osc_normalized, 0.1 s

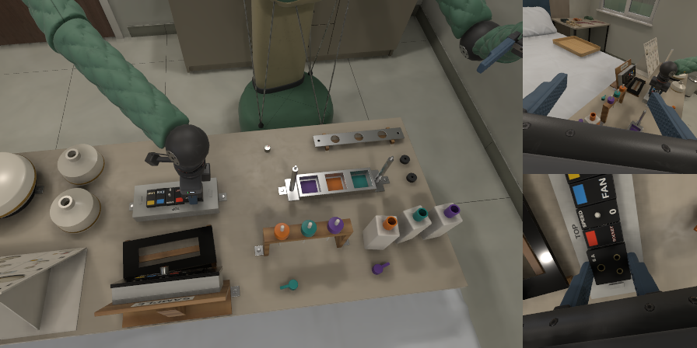R 698 -566 59, -2 -12 -99, -98 20 0, 47. L 870 8 428, 33 -93 -18, -95 -32 -5, 110. Camera 1105 -517 835, -45 15 -88, 32 95 0

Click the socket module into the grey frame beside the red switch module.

[0.001, 0.004, -0.035, 0.000, 0.000, 0.000, 0.33, 0.000, 0.000, 0.000, 0.000, 0.000, 0.000, -1.00]
